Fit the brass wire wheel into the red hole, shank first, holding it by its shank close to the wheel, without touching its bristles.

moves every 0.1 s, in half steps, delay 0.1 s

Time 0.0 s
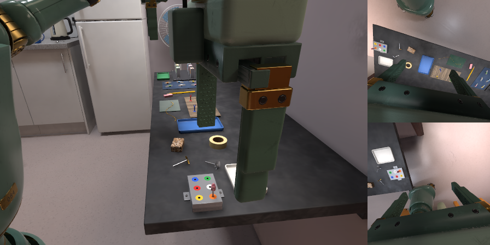C526 R514532297499600500518500402110e478491235 L483515418500600500481500598110e427482459

hold
R500498500 L499500498500502500500
L500504496500506500495
L503508492500514500500
R497500499 L503512488500522500495
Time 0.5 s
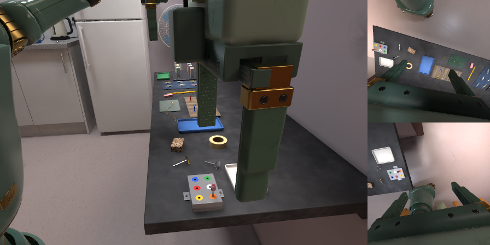C526 R514532297499600500518500402110e478491235 L484516418500600500485500599105e428482458

L505518482500530500500
L506522480500536500495
L505524478500538500500
L505524478500538500495
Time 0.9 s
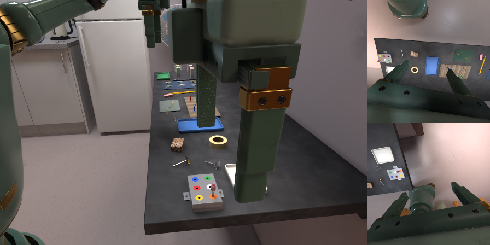C526 R514532297499600500518500402110e478491235 L485521414500600500511500599095e432486458

L507524477500538500500
L507526477500538500495
L505526478500538500500
L506524480499538498495
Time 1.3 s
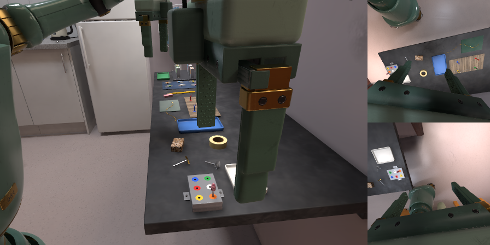C526 R514532297499600500518500402110e478491235 L487526409500600500535500594085e435490456

L506524480497540499500
L507524477500538500495
L507524477500538500500e522530490
L507524477500538500495e522536490
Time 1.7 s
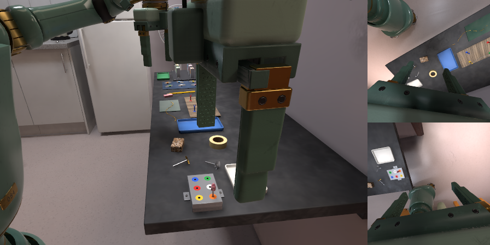C526 R514532297499600500518500402110e478491235 L489532404500600500563500578075e441497454

L506524480500538500500
L505524478500538500495
L507524477500538500500
L507524477500538500495
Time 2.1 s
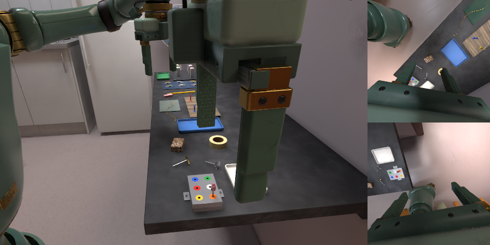C526 R514532297499600500518500402110e478491235 L490537400499600500580500560065e444502452

L506524480499538498500
L506524480499538498495
L507524477500538500500
L507524477500538500495
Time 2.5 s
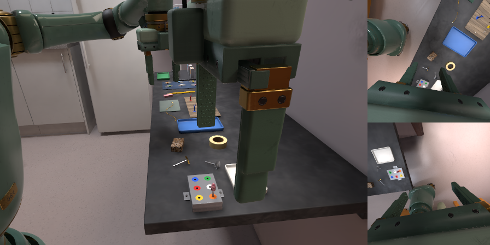C526 R514532297499600500518500402110e478491235 L492542396500600500594500535055e448508449

L508524479500538500500
L506524480499538498495
L505524478499538498500
L505524478500538500495e511516486
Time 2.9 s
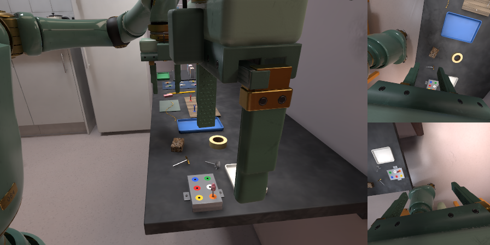C526 R514532297499600500518500402110e478491235 L494547391500600500600500507045e451514446

L507524477500538500500
L507522477499538498495
L508524479501538497500
L506524480502538499495
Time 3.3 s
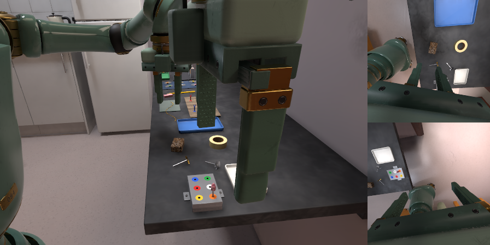C526 R514532297499600500518500402110e478491235 L495553386500600500598500479035e454518442

L505524478500538500500
L507524477499538498495e509522481
L508524479499540498500
L507524477500540500495
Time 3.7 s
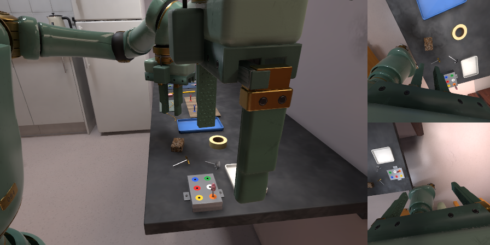C526 R514532297499600500518500402110e478491235 L497558382500600501588500452025e456524438

L507524477500538500500
L507524477499538498496
L506524480499538498500
L506528480499538498500e504526479
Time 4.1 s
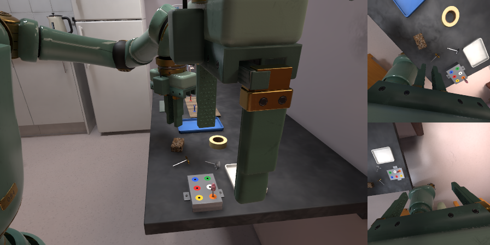C526 R514532297499600500518500402110e478491235 L499564377500600500570500429016e458530433

L506532480500538500500e502526479
L505538482500538500500
L503542488499534498500
L502542490499530498497e491534489
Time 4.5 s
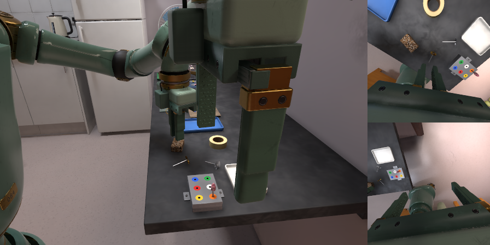C526 R514532297499600500518500402110e478491235 L500571373500600500548500412016e458537428

L501532493499524498497e495520494
L500520496501516497500
L499512498500508500500
L499504498
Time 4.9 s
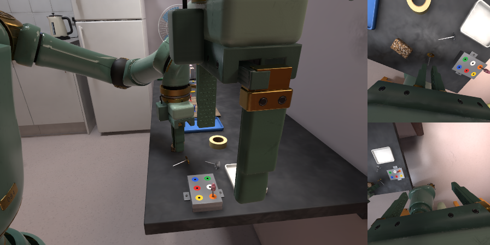C526 R514532297499600500518500402110e478491235 L501578372501600500534500406013e456542426

L499500498500500500500
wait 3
L498498501
hold
L498498501
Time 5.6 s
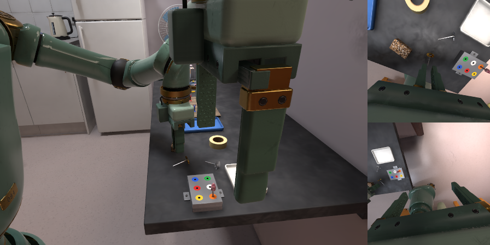C526 R514532297499600500518500402110e478491235 L501578372500600500533500406013e456543425

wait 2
L501506502
L503514501500498500500
L505524502
L507528501502496499500
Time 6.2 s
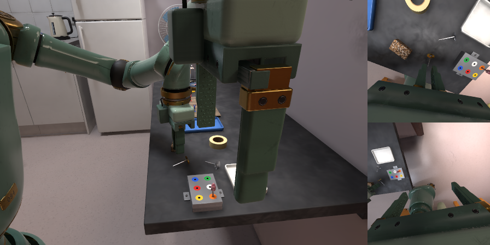C526 R514532297499600500518500402110e478491235 L501580372500600500534500406013e456545425

L505530502
L503528501
L500522500499500498500
L499518498
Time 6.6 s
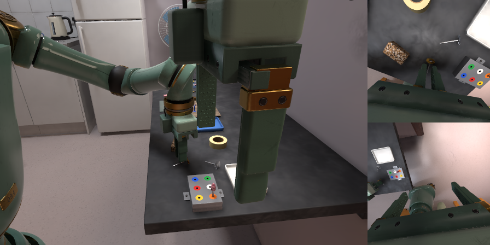C526 R514532297499600500518500402110e478491235 L502586373500600501535501406013e454549423

L500512500
L500508500
hold
hold
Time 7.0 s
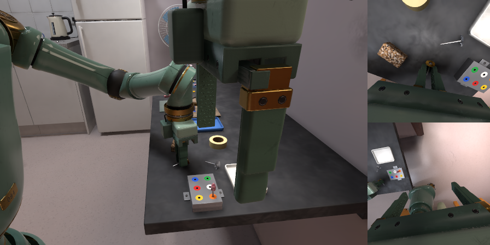C526 R514532297499600500518500402110e478491235 L502589373501600501535501406013e453550423

hold
L498500501500500500487
hold
hold
hold
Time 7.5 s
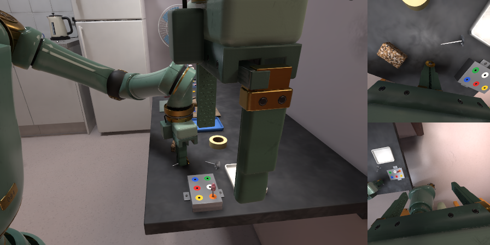C526 R514532297499600500518500402110e478491235 L502589373501600501535500406002e453551423

L499494498501500497500
L501488497503500492500
L502478495505500482500
L502468490508502474500e498500501
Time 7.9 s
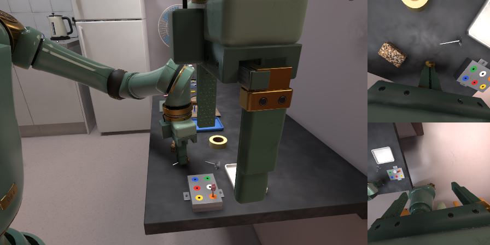C526 R514532297499600500518500402110e478491235 L503587372507600503535500406002e453550423

L505462482510502469500
L507466477511502466500
L510470474512502464500
L511474471512504464500
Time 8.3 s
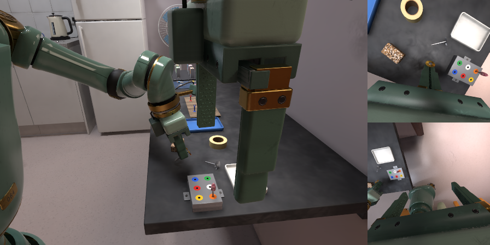C526 R514532297499600500518500402110e478491235 L504580368528596510534500406002e453550423

L514478467512504464500
L514482463511502462500
L513484461511502462500
L513488461510502465500
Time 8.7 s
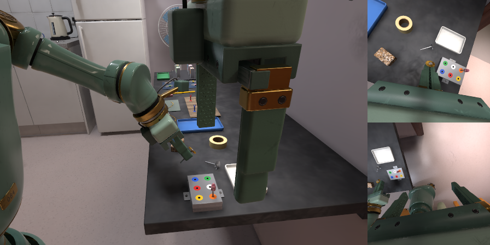C526 R514532297499600500518500402110e478491235 L507576361553583517532499405002e455551418

L513490461510502465500
L513494461511502462500
L511496462511504462500
L510498465512504464500
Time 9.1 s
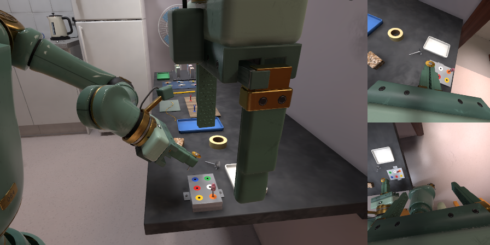C526 R514532297499600500518500402110e478491235 L510575353573565522530499405002e456553411

L508500470512502464500
L506504473510502465500
L503506477510504465500
L501506482510504465500
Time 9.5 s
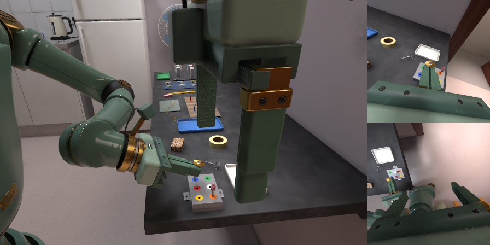C526 R514532297499600500518500402110e478491235 L512575346589538526528500404002e457554404

L497506488509502472500
L497504493506500480500
L497502497503500488500
hold
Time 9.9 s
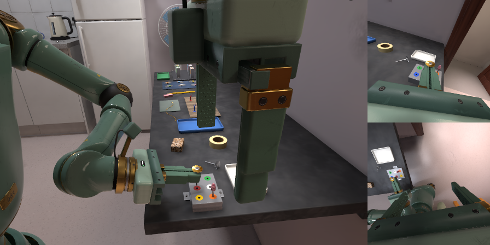C526 R514532297499600500518500402110e478491235 L512576344594522527527500404002e456555401

hold
hold
L501500502
L501504502501500497500
L501506502
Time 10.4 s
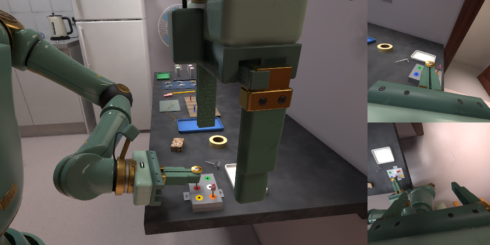C526 R514532297499600500518500402110e478491235 L512577345594521526527500404002e456555401

L500506500
L500506500
L497506499
L497506499
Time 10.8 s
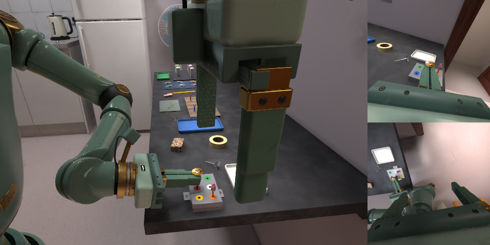C526 R514532297499600500518500402110e478491235 L512578345594520526527500404002e456555401

L498506501
hold
hold
hold
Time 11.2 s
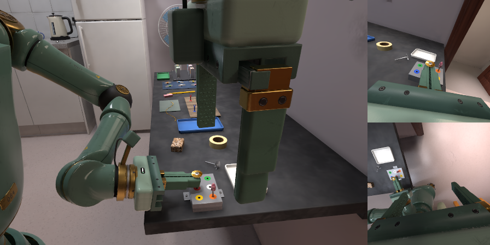C526 R514532297499600500518500402110e478491235 L512579345594520526527500404002e455556401

L500502500
L500506500
L498510501
L500510500
L500508500
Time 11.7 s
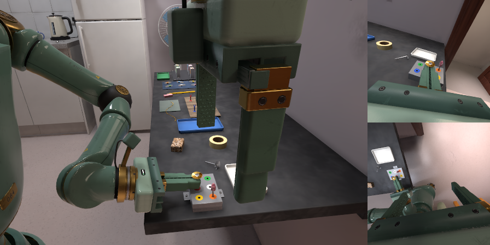C526 R514532297499600500518500402110e478491235 L512581345594520526527500404002e455556401

L498506501
hold
hold
L500500500500500500510
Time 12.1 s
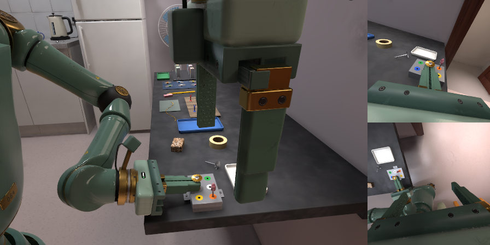C526 R514532297499600500518500402110e478491235 L512582345594520526527500404002e455556401

L500500500500500500509
hold
hold
L498500501
L493498499
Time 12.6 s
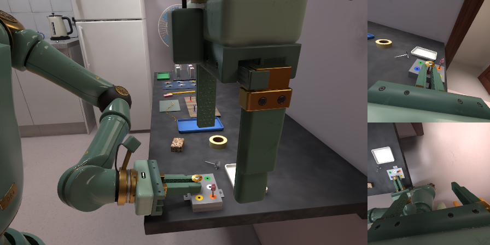C526 R514532297499600500518500402110e478491235 L512582345594520526527500404011e455556401

L486498498
L475496494
L465494491
L460484490
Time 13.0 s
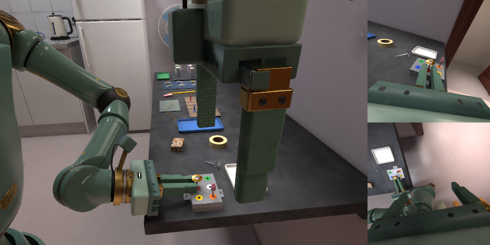C526 R514532297499600500518500402110e478491235 L510582344594520526527501404011e454558400

L460470490500500500516
L466446489e490512493
L474428492499500498524e496506491
L482430495e496506491
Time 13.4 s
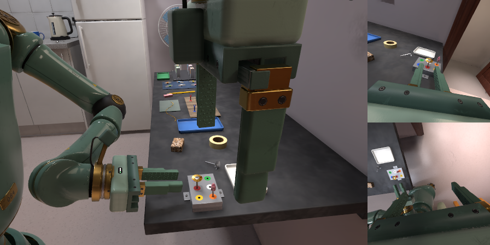C526 R514532297499600500518500402110e478491235 L502575342594521526526501404027e450562399

L488444499e493508490
L496470500
L498490501
hold
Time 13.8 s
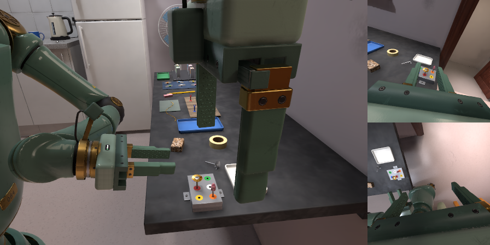C526 R514532297499600500518500402110e478491235 L499564341594520526526500404040e449563398

hold
hold
hold
hold
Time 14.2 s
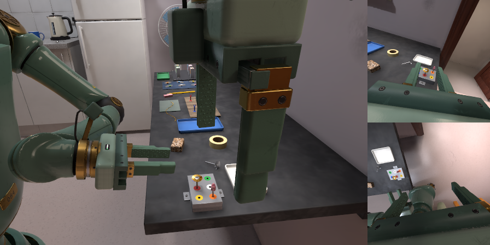C526 R514532297499600500518500402110e478491235 L499564341594520526526500404040e449564398

hold
hold
hold
